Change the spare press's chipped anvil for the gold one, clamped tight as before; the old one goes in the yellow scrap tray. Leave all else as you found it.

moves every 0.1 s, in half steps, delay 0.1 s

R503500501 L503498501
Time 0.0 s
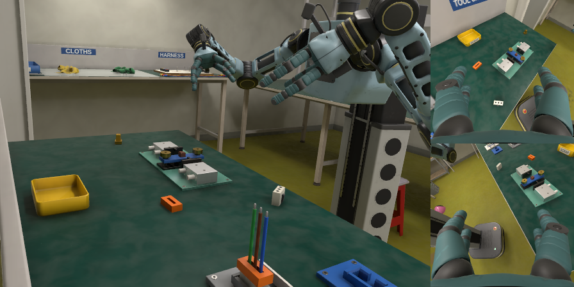C516 R501531553529559425405526484112t519434631i519566631m481566631r481434631e536533640 L533518428428561534533487594112t519566631i519434631m481434631r481566631e622539431

B502500504
B509501515
B518503530
B527505545
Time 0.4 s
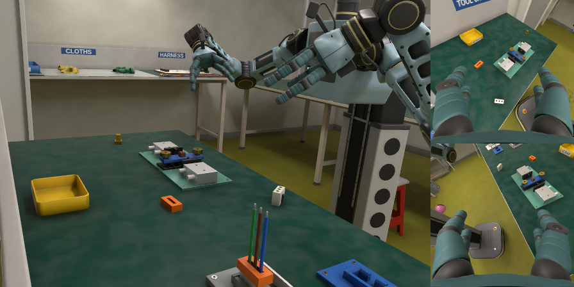C516 R496531545533559426406525478112t519434631i519566631m481566631r481434631e529533635 L536518422426561529527487595112t519566631i519434631m481434631r481566631e623538430

B533506557
B538507565
R500498500 B541508571
B543509573
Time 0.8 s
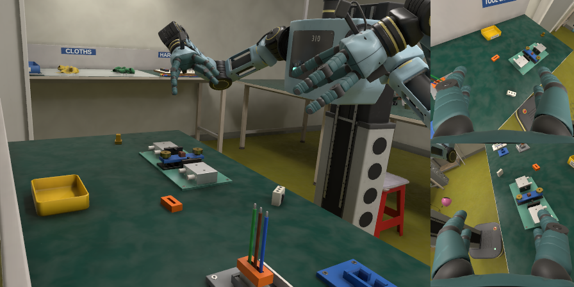C516 R484531519545559433411526463112t519434631i519566631m481566631r481434631e499533611 L544518405423561516511487599112t519566631i519434631m481434631r481566631e630538428

B542508571
B539507566
B533506558
B527505547
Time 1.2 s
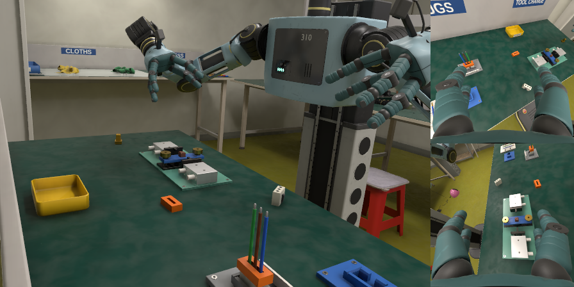C516 R476531487557559444420526446112t519434631i519566631m481566631r481434631e473533581 L558518387421561501491487599112t519566631i519434631m481434631r481566631e638539427

B519504533
B511502518
hold
hold
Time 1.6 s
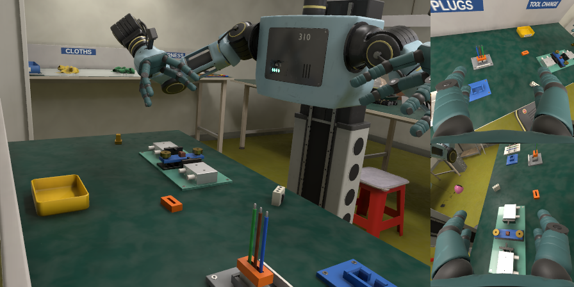C516 R476531477561559448424526441112t519434631i519566631m481566631r481434631e466533570 L564518382421561496485487598112t519566631i519434631m481434631r481566631e640539427

hold
hold
hold
hold
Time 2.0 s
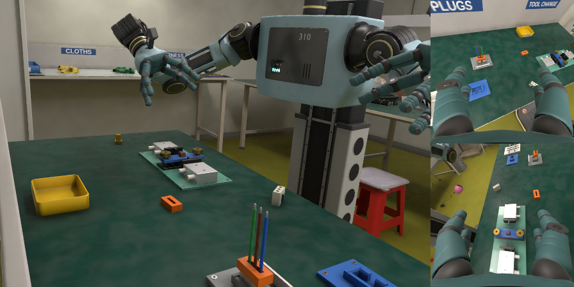C516 R476531477561559447424526441112t519434631i519566631m481566631r481434631e466533570 L563518382421561496485487598112t519566631i519434631m481434631r481566631e640538427

hold
L501498504
hold
hold
hold
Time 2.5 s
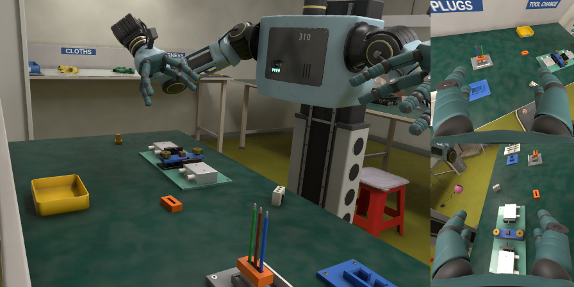C516 R476531477561559447424526441112t519434631i519566631m481566631r481434631e466533570 L563518382421561496485487598112t519566631i519434631m481434631r481566631e640538427

R506496500499500496500
R518486497495502489500
R534472489488504474500e508512506
R552454484481506460500e514520510
R566432482475508441500e521528512
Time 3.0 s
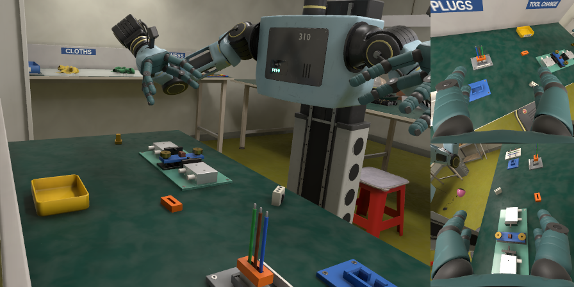C516 R479528476565552444425530441112t519434631i519566631m481566631r481434631e467535571 L563518382421561496485487598112t519566631i519434631m481434631r481566631e640538427

R571406486474512422500e528536516
R567380492474514401500e536542522
R551360503477516379500e544546528
R519348515484516360500e552550534
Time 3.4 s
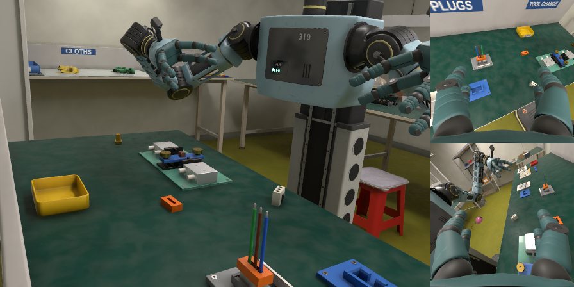C516 R492507473575502433445557439112t519434631i519566631m481566631r481434631e472541574 L563518382421561496485487598112t519566631i519434631m481434631r481566631e640538427

R479350525493514341500e562552539
R435370533502510325500e571550545
R394412535514504309500e581548550
R358470534528494294500e586542555
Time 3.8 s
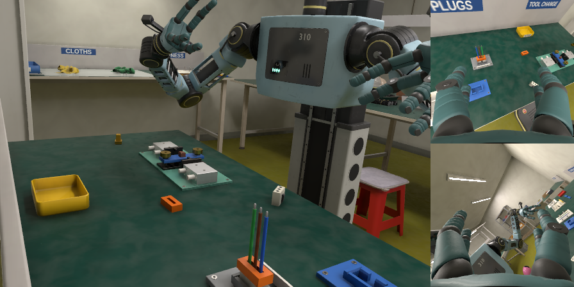C516 R487484476547448429500581441112t519434631i519566631m481566631r481434631e483548582 L563518382421561496485487598112t519566631i519434631m481434631r481566631e640538427

R328532534535476276500e585532557
R316582540528462267500
R322610549512456270500
R341622560494460278500e549498543
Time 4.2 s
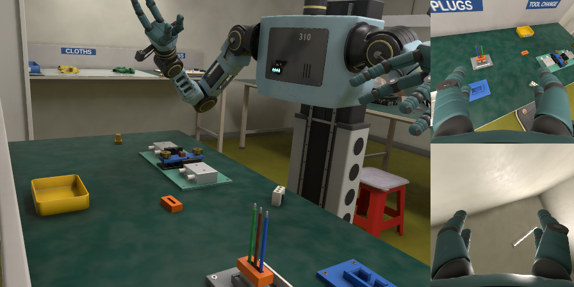C516 R456489482480445419589525461112t519434631i519566631m481566631r481434631e495551592 L563518382421561496485487598112t519566631i519434631m481434631r481566631e640538427

R367622571478470287500e541494538
R395622579468480294500e538492536
R425616582462490302500e535492533
R452608582458496312500e533490532
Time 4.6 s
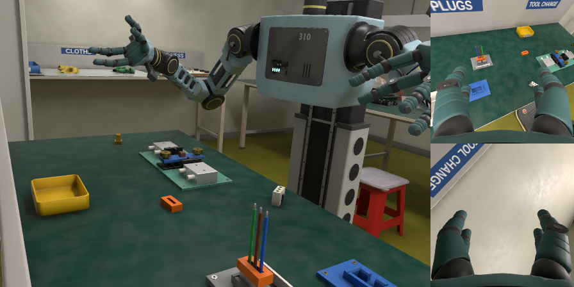C516 R433510493449484415555418483112t519434631i519566631m481566631r481434631e501549600 L563518382421561496485487598112t519566631i519434631m481434631r481566631e640538427

R476596579459504320500e530488528
R498584574460510332500e526484530
R515570569464514344500e523482528
R526560565471516358500e522480529
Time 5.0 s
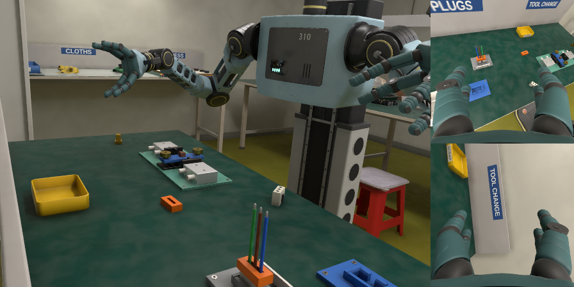C516 R430527506450519415456410506112t519434631i519566631m481566631r481434631e506546605 L563518382421561496485487598112t519566631i519434631m481434631r481566631e640538427

R534552563479516371500e517476528
R540552563489516384500e516472531
R544554566500516398500e514466533
R541554565511512415500e510464532
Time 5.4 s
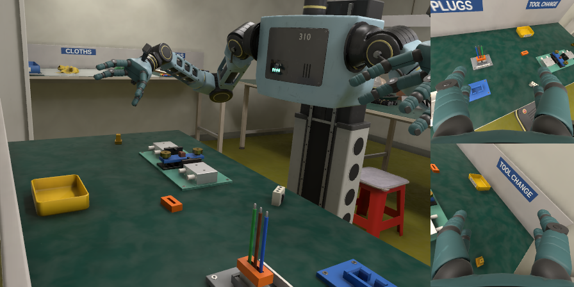C516 R436537516465541416409465521112t519434631i519566631m481566631r481434631e509542610 L563518382421561496485487598112t519566631i519434631m481434631r481566631e640538427

R535548558516508436500e506466527
R526534542515504460500e504472520
R515520527510502478500
hold
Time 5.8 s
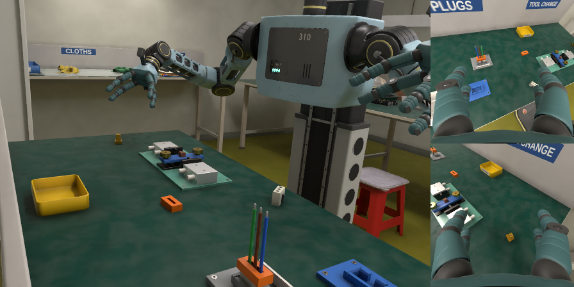C516 R442545525479557421403498524112t519434631i519566631m481566631r481434631e511537613 L563518382421561496485487598112t519566631i519434631m481434631r481566631e640538427

R504504505
hold
hold
hold
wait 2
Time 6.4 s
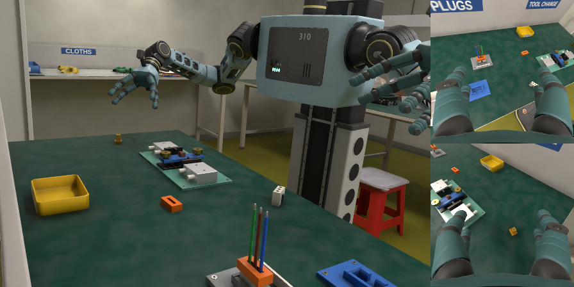C516 R442546526480559422403500524112t519434631i519566631m481566631r481434631e511537614 L563518382421561496485487598112t519566631i519434631m481434631r481566631e640538427

R501498502
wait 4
L497504503503502501500
L485510507505504503500e489510497
L472520511508510504500e475520495
L453530517510514505500e462528493
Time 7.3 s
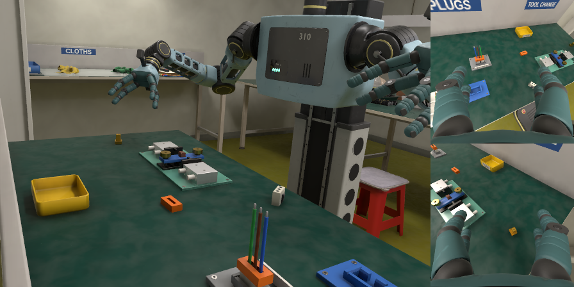C516 R442546526480559422403500524112t519434631i519566631m481566631r481434631e511537614 L561520383420560499487485598112t519566631i519434631m481434631r481566631e639540427

L434538525514522506500e449532491
L413542537517528507500e433536487
L391542555518536509500e418538486
L371536576516544510500e402538482
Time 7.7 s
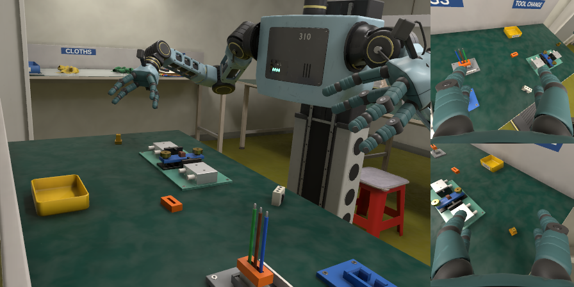C516 R442546526480559422403500524112t519434631i519566631m481566631r481434631e511537614 L547527389419556517503475597112t519566631i519434631m481434631r481566631e628545425

L352528598514552510500e387532481
L341514623507560508500e372522479
L335502650500568506500e357508479
L339490676493574504500e349492480
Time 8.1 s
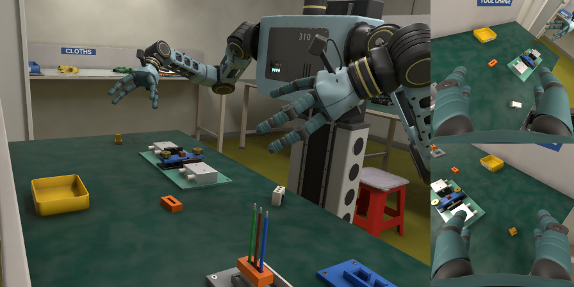C516 R442546526480559422403500524112t519434631i519566631m481566631r481434631e511537614 L521530409428551546536471589112t519566631i519434631m481434631r481566631e607550421

L350482697484578503500
L371480712473580500500
L397486716461582497500e347440493
L425496712452580494500e355424499
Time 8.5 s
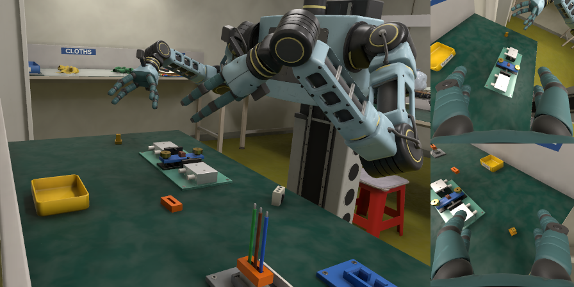C516 R442546526480559422403500524112t519434631i519566631m481566631r481434631e511537614 L496528448460562567576483562112t519566631i519434631m481434631r481566631e581544419

L450512696443574492500e368412505
L474528672437568492500e382406511
L489542640432560492500e399406519
L501552604431552492500e413404523
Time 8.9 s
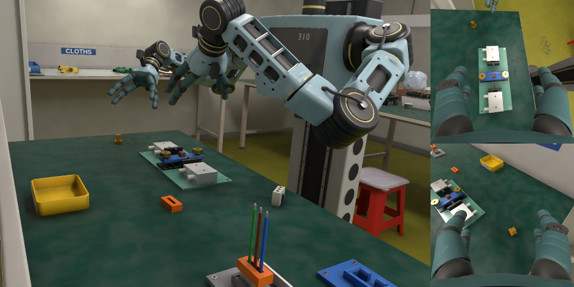C516 R442546526480559422403500524112t519434631i519566631m481566631r481434631e511537614 L492533474485583553594494535112t519566631i519434631m481434631r481566631e559528420

L507556571433544494500e427408527
L509554543436536495500e444416524
L508548519442528495500e455426524
L508540504451520496500e465440523
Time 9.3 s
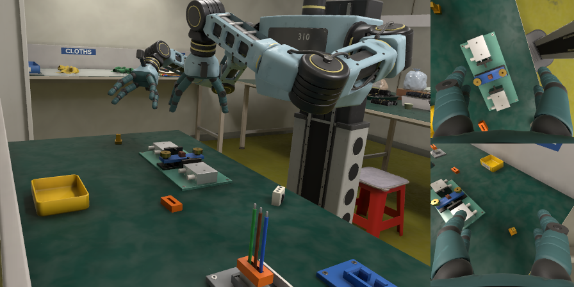C516 R442546526480559421403500524112t519434631i519566631m481566631r481434631e511537614 L493543483498599516599500511112t519566631i519434631m481434631r481566631e548514425

L505530494461514497500e473450521
L504520492474510498500
L503510495485506498500
hold
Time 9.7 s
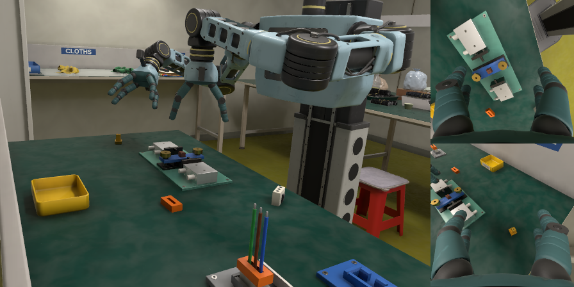C516 R442546526480559421403500524112t519434631i519566631m481566631r481434631e511537614 L493547482500600501600500506112t519566631i519434631m481434631r481566631e545507427

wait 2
L504498499
hold
Rt500512500i500488500m500488500r500512500 L504506499t500488500i500512500m500512500r500488500e501496497
L504518499e503492495
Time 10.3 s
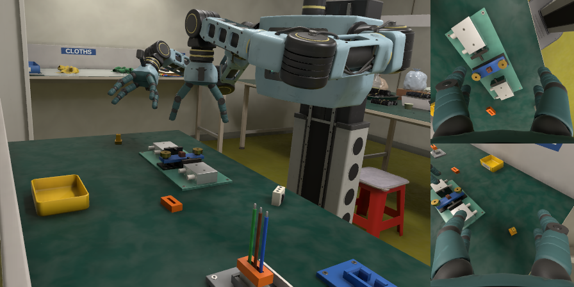C516 R442546526480559421403500524112t519435631i519565631m481565631r481434631e511537614 L493547482500600500600500506112t519566631i519434631m481434631r481566631e545507428

Rt500511500i500489500m500489500r500511500 L504536499t500489500i500511500m500511500r500489500e506496492
Rt500511499i500490499m500490499r500510499 L504556499501500502500t500489499i500511499m500511499r500489499e508508491
Rt500511500i500490500m500489500r500511500 L504558499t500489500i500511500m500511500r500489500
Rt500511500i500489500m500489500r500511500 L504548499t500489500i500511500m500511500r500489500
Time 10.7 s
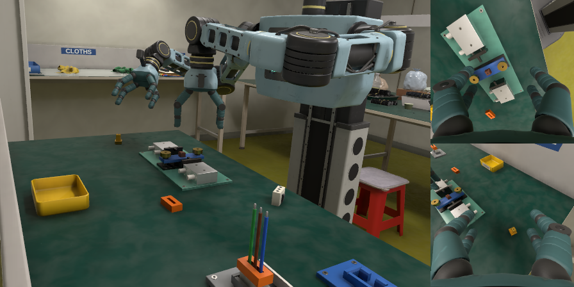C516 R442546526480559421403500524083t519451631i519550631m481550631r481449631e511537614 L493554482500600500600500506083t519549631i519450631m481450631r481550631e546507426

Rt500512500i500489500m500489500r500512500 L504530499t500488500i500512500m500512500r500488500
Rt500512500i500489500m500489500r500511500 L504518499t500488500i500511500m500511500r500489500
Rt500512500i500489500m500489500r500511500 Lt500488500i500511500m500511500r500489500
Rt500512500i500488500m500488500r500512500 L503504501t500488500i500512500m500512500r500488500
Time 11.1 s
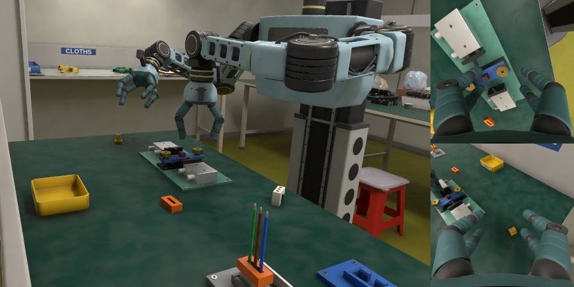C516 R442546526480559421403500524056t519466631i519538631m481538631r481463631e511537614 L493559482500600500600500506055t519534631i519463631m481463631r481537631e546509426

Rt500512500i500488500m500488500r500512500 L503502501t500488500i500512500m500512500r500488500
Rt500505500i500488500m500488500r500512500 Lt500488500i500512500m500512500r500488500
Rt500504500i500494500m500494500r500506500 Li500513500m500513500r500487500
Ri500497499 Lt500494500i500511500m500511500r500489500
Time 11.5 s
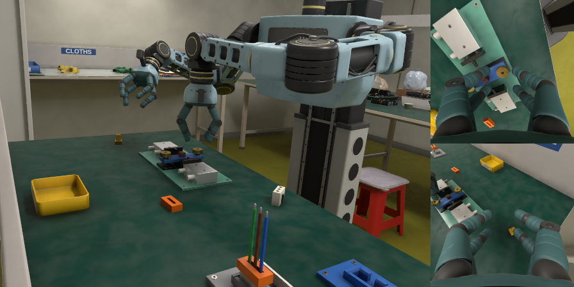C516 R442546526480559421403500524031t519477631i519524632m481524632r481476632e511537614 L493560482500600500600500506027t519519631i519476631m481476631r481524631e546509426

Rt500507498i500492497m500492497r500508497 Lt500496500i500506500m500506500r500494500
Rt500501499i500498499m500498499r500502499 Lt500496499i500505498m500505498r500495498
Rt500499500i500499500m500499500r500501500 Lt500499500i500502500m500502500r500498500
Ri500501501m500501501 Li500501500m500501500r500499500
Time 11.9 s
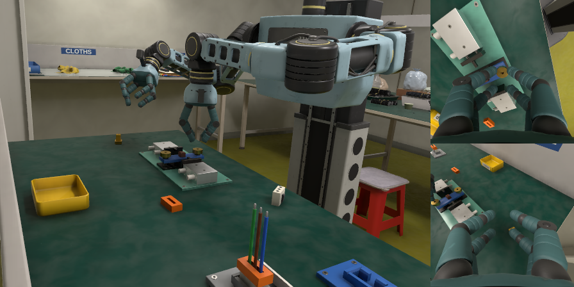C516 R442546526480559421403500524024t519480631i519520630m481520631r481480631e511537614 L493560482500600500600500506012t519514631i519485631m481485631r481515631e546509426

R504498499 L504498499
L506498498
R506498498
hold
hold
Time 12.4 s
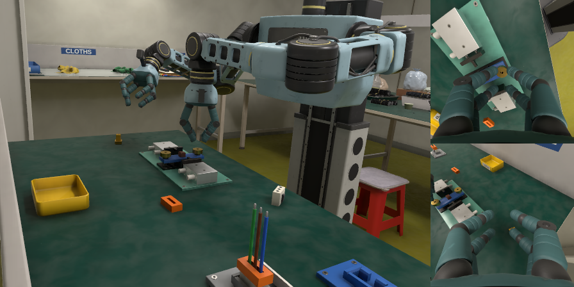C516 R442546526480559421403500524025t519479631i519521631m481521631r481479631e511537614 L494560481500600500600500506013t519515631i519485631m481485631r481515631e547509426

R503498501
hold
L503500501500506500500
L503512501500538500500
L502524499500576500500
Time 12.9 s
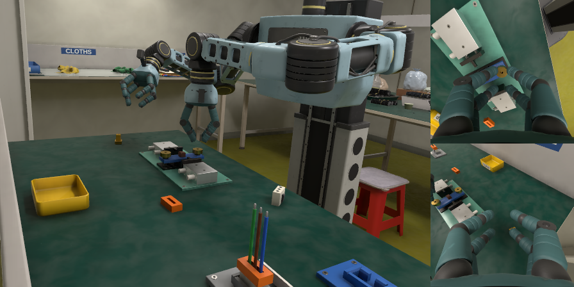C516 R442546526480559421403500524025t519479631i519521631m481521631r481479631e511537614 L494560482500600500600500500013t519515631i519485631m481485631r481515631e547509426

L502536499500604500500
L501538497500610500500
L502532499500580500500
L502524499
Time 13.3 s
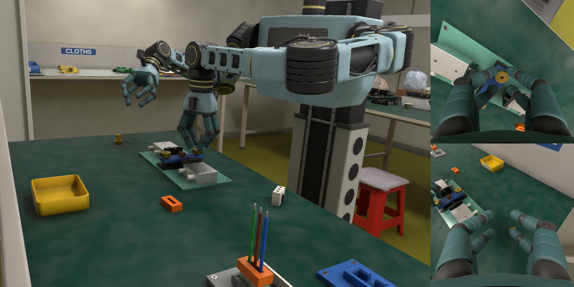C516 R442546526480559421403500524025t519479631i519521631m481521631r481479631e511537614 L494566482500600500583500445013t519515631i519485631m481485631r481515631e547510426

L502514499500514500500
hold
hold
hold
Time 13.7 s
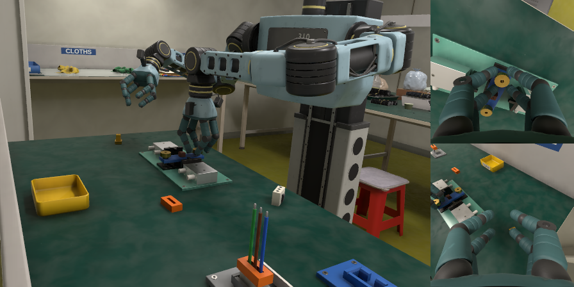C516 R442546526480559421403500524025t519479631i519521631m481521631r481479631e511537614 L493568481500600500580500440013t519514631i519485631m481485631r481515631e547511426

Lt500495500i500505500m500505500r500495500
hold
Lt500494500i500505500m500505500r500495500
Lt500494500i500505500m500505500r500495500
Lt500494500i500505500m500505500r500495500
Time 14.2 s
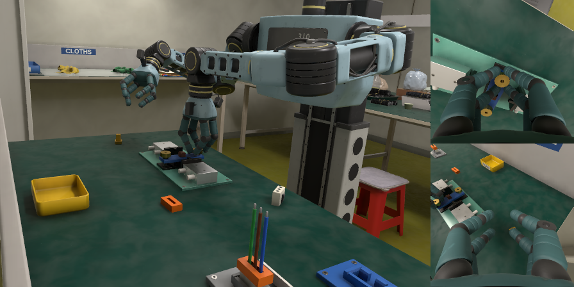C516 R442546526480559421403500524025t519479631i519521631m481521631r481479631e511537614 L493568481500600500580500440001t519508631i519491631m481491631r481509631e547511426

Li500505500m500505500r500495500
Lt500493497i500510496m500510496r500490496
Lt500487493i500519490m500519490r500482490
Lt500485492i500522488m500522488r500479488
L503498501500490500500t500483491i500525486m500524486r500477486
L503498501500474500500t500484491
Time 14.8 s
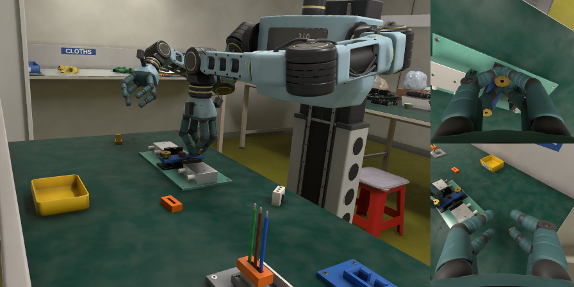C516 R442546526480559421403500524025t519479631i519521631m481521631r481479631e511537614 L493568481500600500580500440000t519504631i519494631m481494631r481505631e547511426

L503498501500434500500
L502498499500394500500
L502498499501366502500e504520501
L503498501500352500500i500523486
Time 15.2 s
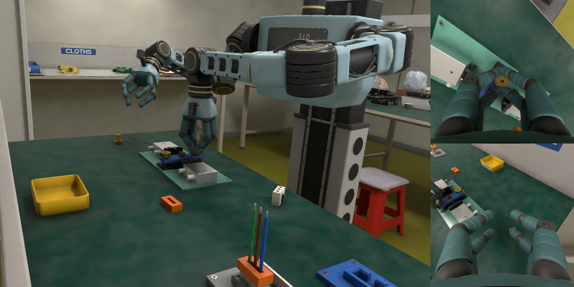C516 R442546526480559421403500524025t519479631i519521631m481521631r481479631e511537614 L493568481500600500598500478000t519503630i519495631m481496630r481503630e547512426

L503498501500350500500
L503498501500348500500
L503498501498348501500
L503498501498348501500
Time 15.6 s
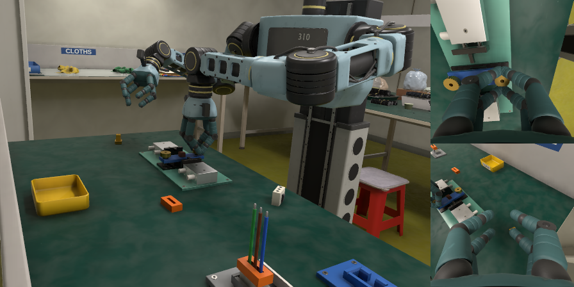C516 R442546526480559421403500524025t519479631i519521631m481521631r481479631e511537614 L493568481500600500579500561000t519502630i519495631m481496630r481503630e547516427

L502498499498348501500e502524508
L502500499500350500500
L502500499500348500500
L502500499498348501500
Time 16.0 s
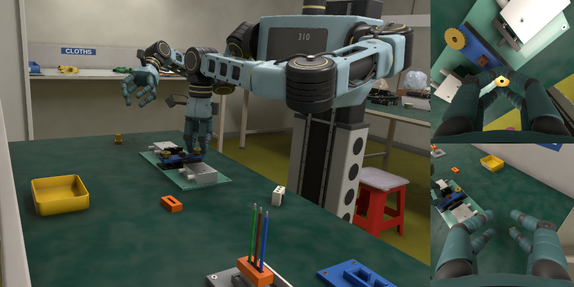C516 R442546526480559421403500524025t519479631i519521631m481521631r481479631e511537614 L493568482500600500502500600000t519502630i519495631m481496630r481503630e548520428

L502500499498348501500
L502500499498350501500e502530514
L502500499500350500500i500525485e500516508
L502500499500348500500
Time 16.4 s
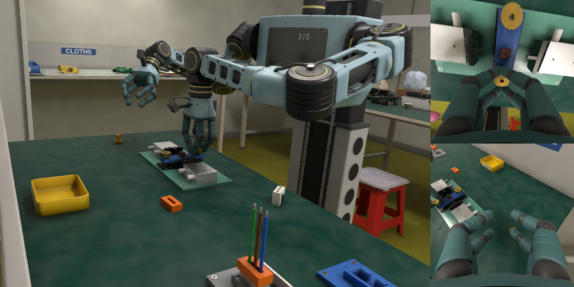C516 R442546526480559421403500524025t519479631i519521631m481521631r481479631e511537614 L493568482500600500423500564000t519502630i519493632m481496631r481503630e549524429

L502498499500348500500e499504504
L503500501498348501500e498496501
L503500501498348501500
L503500501500348500500e498496501
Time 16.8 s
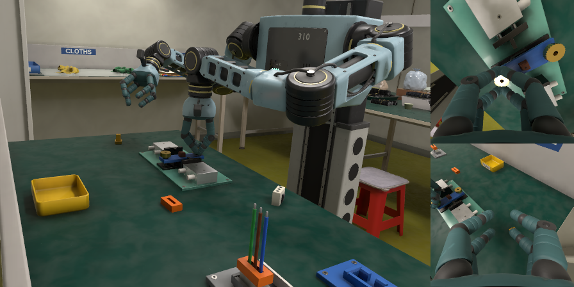C516 R442546526480559421403500524025t519479631i519521631m481521631r481479631e511537614 L493568481500600500402500480000t519502630i519493632m481496631r481503630e548524430

L503500501500348500500e500500500
L503500501500350500500
L503500501500350500500r500480488e498498501
L503500501500348500500
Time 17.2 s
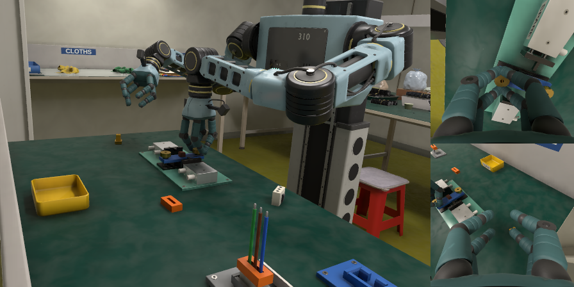C516 R442546526480559421403500524025t519479631i519521631m481521631r481479631e511537614 L493568481500600500454500411000t519503630i519493632m481496631r481503630e549524430

L503500501500348500500
L503500501500356500500
L503500501500398500500
hold
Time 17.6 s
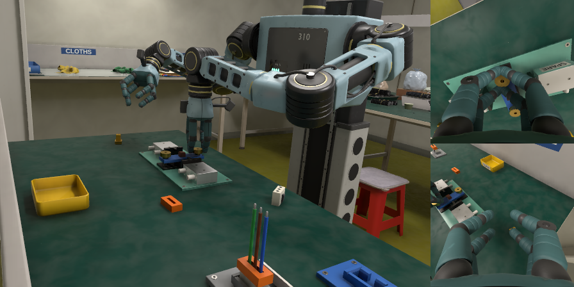C516 R442546526480559421403500524025t519479631i519521631m481521631r481479631e511537614 L493568481500600500537500407000t519503630i519493632m481495631r481503630e549526431

hold
L503500501500496500500
hold
hold
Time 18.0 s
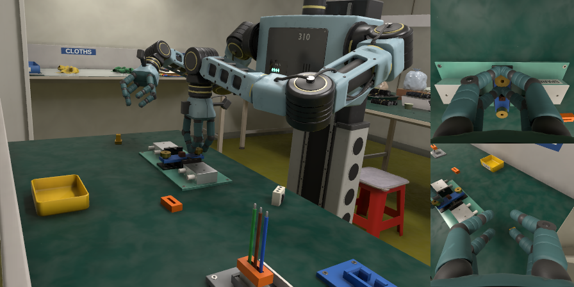C516 R442546526480559421403500524025t519479631i519521631m481521631r481479631e511537614 L493568481501600500551500414000t519503630i519493632m481496631r481503630e549527431

L503500501501512502500t499488494i500523486m500520488r500482489
L503500501501530502500t499496497i500512492m500510494r500492495
L503500501500572500500t499506501i500500498m500497499r500504500
L503500501500610500500t499509501i500495499m500492500r500508501
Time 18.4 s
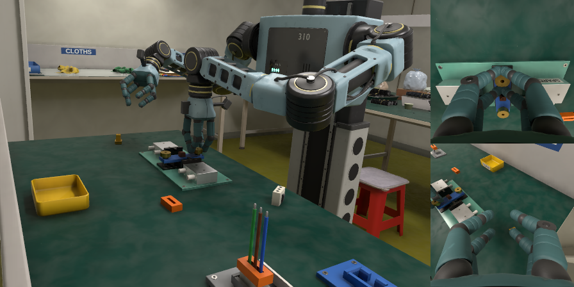C516 R442546526480559421403500524025t519479631i519521631m481521631r481479631e511537614 L493568481500600500536500407000t519504630i519492631m481496630r481504630e549526430

L502498499500638500500m500492501r500508502
L504498499500648500500t500506501r500506501
L502498499500650500500
L502500499500650500500t500501500r500501500
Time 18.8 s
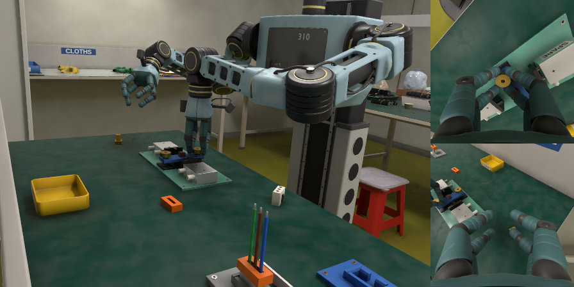C516 R442546526480559421403500524025t519479631i519521631m481521631r481479631e511537614 L493568482500600500465500406008t519512631i519488631m481488631r481512631e548521429

L502500499502650499500
L504498499500652500500t500499500
L502498499500652500500
L502498499500652500500
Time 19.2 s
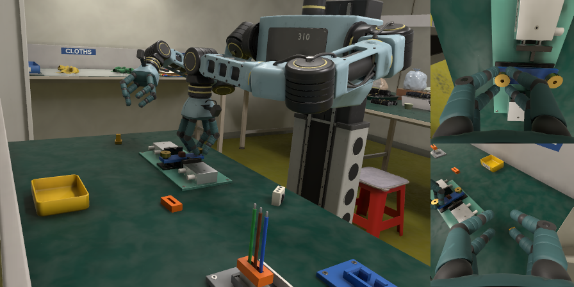C516 R442546526480559421403500524025t519479631i519521631m481521631r481479631e511537614 L493568482500600500405500468008t519512631i519488631m481488631r481512631e547517428

L502498499502650499500
L504498499502650499500
L504498499503650501500
L504500499501652502500
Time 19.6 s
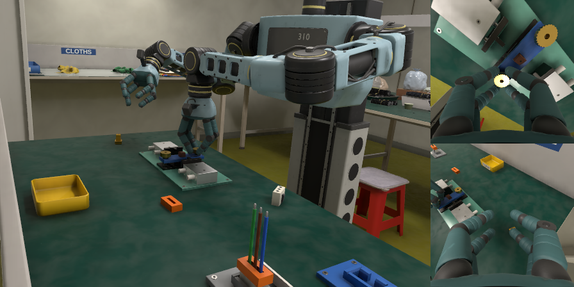C516 R442546526480559421403500524025t519479631i519521631m481521631r481479631e511537614 L493568482501600500415501553008t519512631i519488631m481488631r481512631e547513427

L502500499501652502500
L502498499500652500500
L502498499500650500500
L502498499500650500500
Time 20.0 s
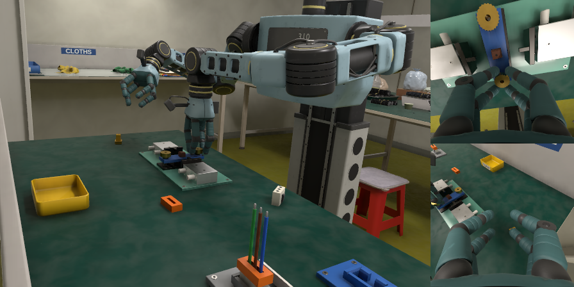C516 R442546526480559421403500524025t519479631i519521631m481521631r481479631e511537614 L493568482500600500489500599008t519512631i519488631m481488631r481512631e546510426

L502500499500650500500
L502500499502652499500
L502498499502652499500
L502498499502652499500
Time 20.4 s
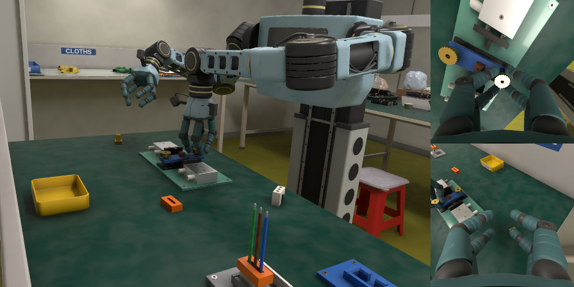C516 R442546526480559421403500524025t519479631i519521631m481521631r481479631e511537614 L493568482500600500570500571008t519512631i519488631m481488631r481512631e546508426

L504498501500650500500
L502500499500650500500
L502498499500650500500
L502498499500644500500
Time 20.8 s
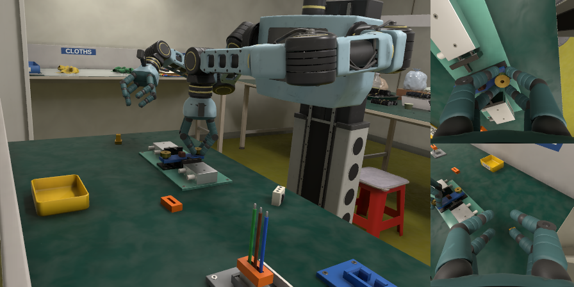C516 R442546526480559421403500524025t519479631i519521631m481521631r481479631e511537614 L493568481500600500600500491008t519512631i519488631m481488631r481512631e546506426

L503498501500602500500
L504500501500554500500
hold
hold
